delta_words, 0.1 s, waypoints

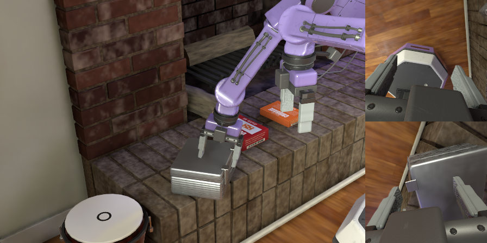R 61 807 1284, -17 98 5, -94 -17 30, 88. L 225 563 1053, 0 100 0, -20 0 98, 94. Camera 933, -2 47 88, 100 5 0

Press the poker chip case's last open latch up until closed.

R right 21 up 55 near 7 tipaway 0 L right 0 tipaway 0
